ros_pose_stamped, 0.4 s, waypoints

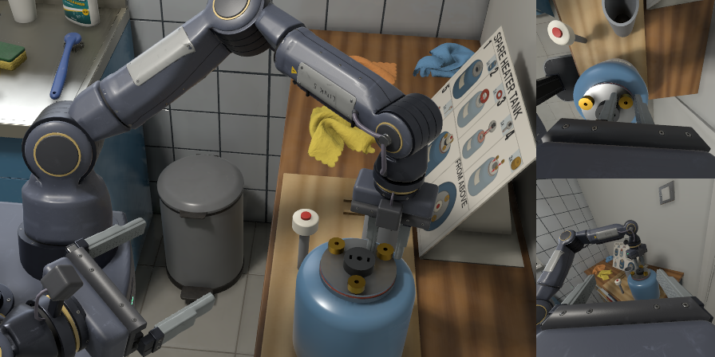R 299 -138 1173, 63 77 -14, 74 -64 -21, 110. L 564 106 982, 0 0 -100, 97 -23 0, 30. Base. Camera 448 -664 1773, -6 75 -66, 100 10 2
right_pose: {position: {x: 0.2992, y: -0.1378, z: 1.1734}, orientation: {x: -0.713, y: -0.248, z: -0.560, w: 0.343}}
right_gripper: {position: 0.1100}
left_pose: {position: {x: 0.5637, y: 0.1056, z: 0.9818}, orientation: {x: -0.784, y: -0.620, z: 0.000, w: 0.000}}
left_gripper: {position: 0.0303}
base: {forward: 0.0000, left: 0.0000, turn_left: 0.000}

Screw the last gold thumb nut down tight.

right_pose: {position: {x: 0.2993, y: -0.1377, z: 1.1734}, orientation: {x: -0.713, y: -0.248, z: -0.560, w: 0.343}}
left_pose: {position: {x: 0.5663, y: 0.1044, z: 0.9814}, orientation: {x: -0.927, y: -0.374, z: 0.001, w: 0.001}}
left_gripper: {position: 0.0204}
base: {forward: -0.0001, left: 0.0000, turn_left: 0.000}
